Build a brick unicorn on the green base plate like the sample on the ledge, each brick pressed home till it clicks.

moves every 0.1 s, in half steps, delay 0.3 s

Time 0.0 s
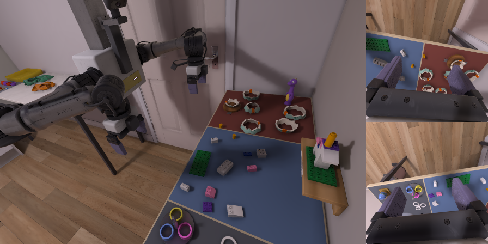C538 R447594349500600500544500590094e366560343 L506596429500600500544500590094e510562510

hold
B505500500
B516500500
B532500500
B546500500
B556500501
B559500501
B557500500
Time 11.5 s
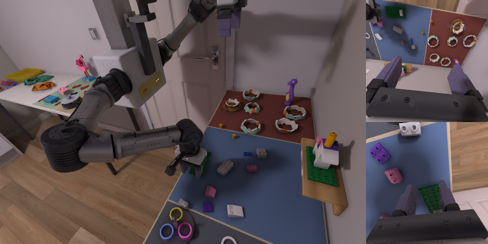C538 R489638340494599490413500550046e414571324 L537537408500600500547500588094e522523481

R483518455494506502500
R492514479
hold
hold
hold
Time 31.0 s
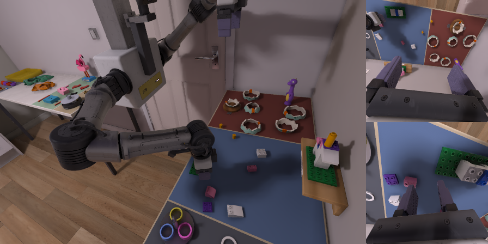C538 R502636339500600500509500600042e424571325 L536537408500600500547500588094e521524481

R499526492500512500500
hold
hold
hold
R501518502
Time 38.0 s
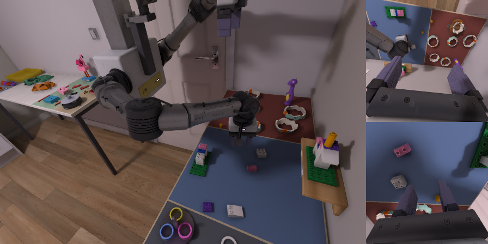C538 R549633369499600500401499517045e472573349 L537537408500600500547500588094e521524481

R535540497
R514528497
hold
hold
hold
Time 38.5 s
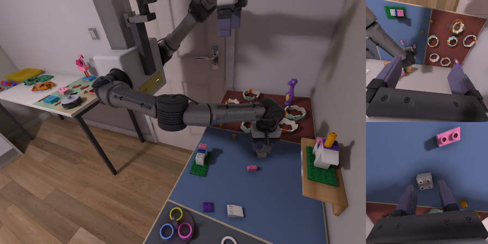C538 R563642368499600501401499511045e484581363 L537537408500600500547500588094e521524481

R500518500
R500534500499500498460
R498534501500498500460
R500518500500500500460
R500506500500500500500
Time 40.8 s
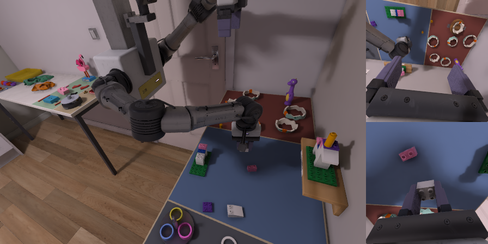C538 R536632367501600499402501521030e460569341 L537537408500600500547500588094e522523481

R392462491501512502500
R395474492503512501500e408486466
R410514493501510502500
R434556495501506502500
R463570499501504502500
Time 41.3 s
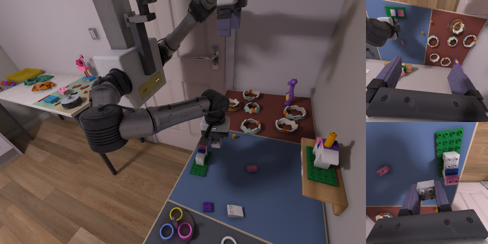C538 R512622365501600500405501531030e436564329 L537537408500600500547500588094e522523481

R487556500
R499530498
R501510497
hold
hold
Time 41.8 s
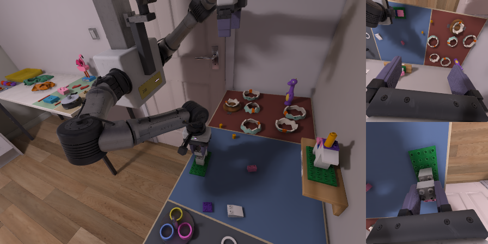C538 R500634365500600500406500535030e430569327 L537537408500600500547500588094e522523481

R501506502
R501510504
R501510502
R501506502
R500504500
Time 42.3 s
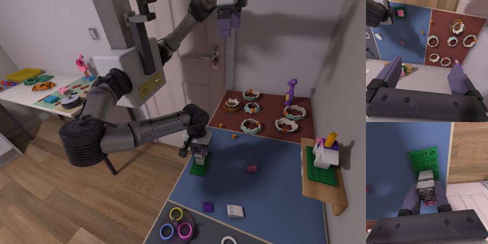C538 R500635365500600500406500535030e430570327 L537537408500600500547500588094e522523481

R500504500
R500504500
R500506500
R500514500
R498520501
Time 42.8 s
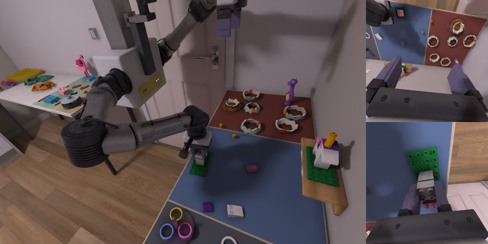C538 R500637365500600500406500535030e430570327 L537537408500600500547500588094e522523481

R498520501
hold
hold
R500508500500500500515
R500502500
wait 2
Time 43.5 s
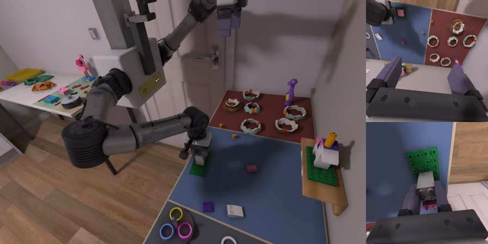C538 R500638365500600500406500535030e430571327 L537537407500600500547500588094e522523481

R500500500
hold
hold
R500500500
hold
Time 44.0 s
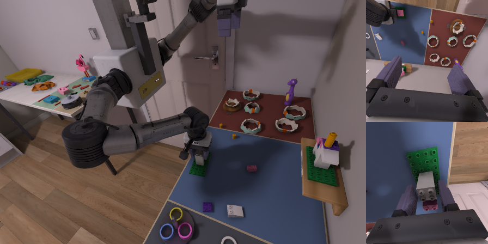C538 R500638365500600500406500535045e430571327 L537537408500600500547500588094e522523481

hold
R501476497e496486500
R504454492500506500500e492472501
R513442467500524500500
R524452438500544500500
R532478415500560500500
R535510406500568500500
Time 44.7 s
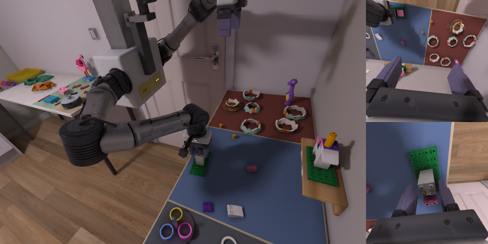C538 R501630362500600500409500541045e429567327 L537537408500600500547500588094e521524481

R536530403500570500500
R538534402500570500500e520514503
R538534402498570501500e528510507
R538534401498570501500
R536538403498568501500
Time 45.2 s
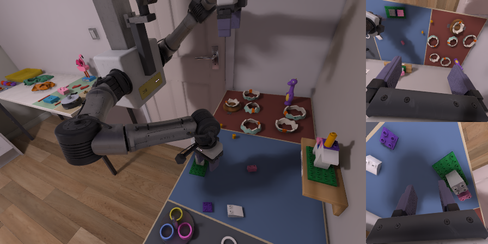C538 R510631339500600501446499584045e430569327 L536537408500600500547500588094e521524481

R534540408500566500500
R527538430497550499500
R520534456497532499500
R509522479497514499500
R502510493500506500500
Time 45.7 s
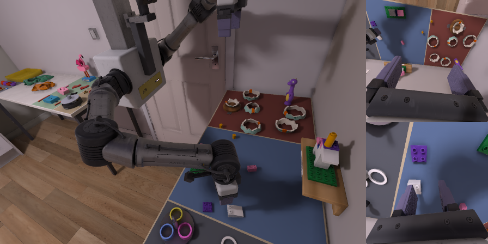C538 R517639316500600501498499600045e440575330 L537537408500600500547500588094e521524481

hold
hold
R501522502
R501542502500500500460e510516503
R501540502500500500460e510512503
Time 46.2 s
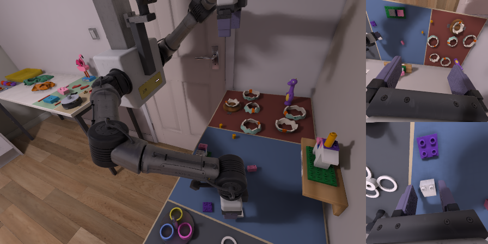C538 R519643312500600500508500600045e442577330 L537537408500600500547500588094e521524481

R503518501500500500460
R501506497
hold
R498500501500500500461
hold
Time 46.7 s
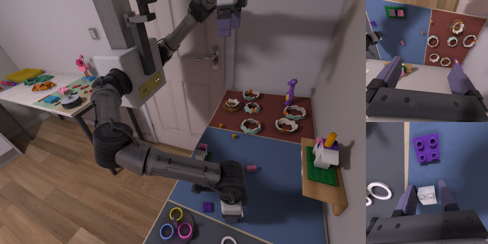C538 R519650313500600500508500600043e444579331 L537537408500600500547500588094e521524481

R500500500
hold
hold
hold
R494480513500512500500
R488460526500526500500
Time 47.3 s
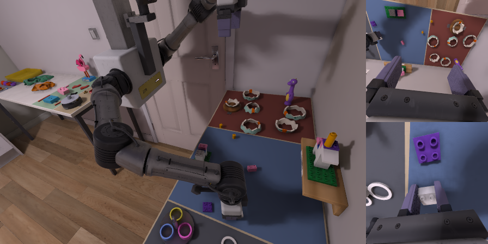C538 R519650313500600500508500600030e443579331 L537537408500600500547500588094e521524481

R481454546500548500500
R474460563500566500500
R472466573500574500500e464466490
R472470573500576500500
R472472573502576499500
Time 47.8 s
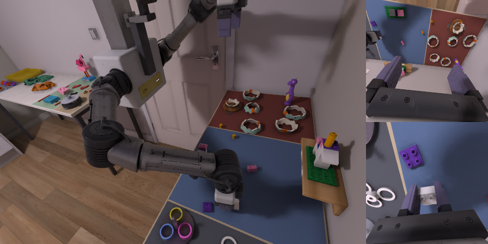C538 R515641323500600499545500589030e437574329 L537537408500600500547500588094e521524481

R470472573503578501500
R470472573503578501500e480478497
R472472573500578500500e485474499
R472472573500576500500
R472472574501576502500
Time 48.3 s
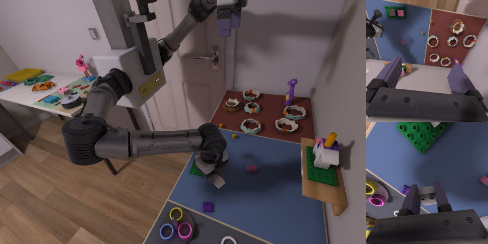C538 R508633342500600500591500541030e430567327 L537537408499600500547500588094e522524481

R472478573503578501500
R473486570502574499500
R477506553500558500500e503492501
R487522533500536500500e507498502
R495520515502516499500
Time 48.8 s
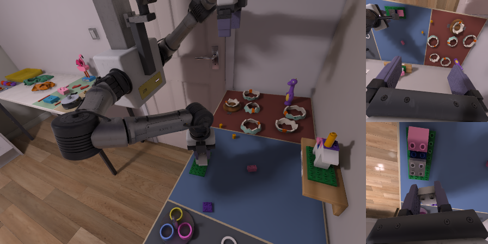C538 R501628359500600500598500482030e428563327 L537537408500600500547500588094e522524481

hold
R500500500500502500500
hold
hold
R500504500
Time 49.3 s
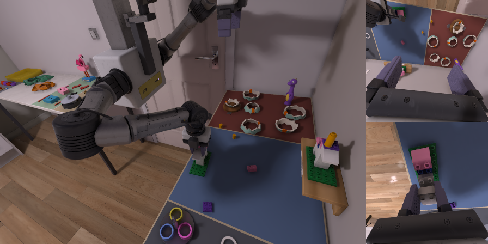C538 R499631364500600500594500465030e429563328 L537537408500600500547500588094e522523481

R499508498
R499508498
R500506500
hold
R500504500
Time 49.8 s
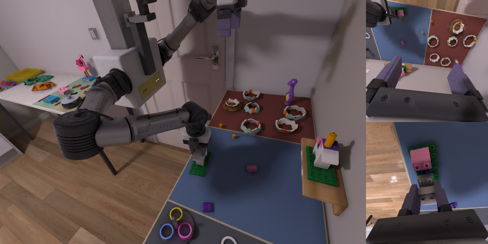C538 R500632363500600500594500465030e429564327 L537537408500600500547500588094e522523481

R500504500
R500508500
R500514500
R498520501
R498516501
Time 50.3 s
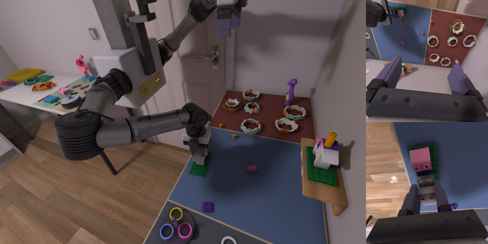C538 R500633363500600500594500465030e430564327 L537537408500600500547500588094e522523481

hold
hold
R498508501500500500515
R500502500
hold
hold
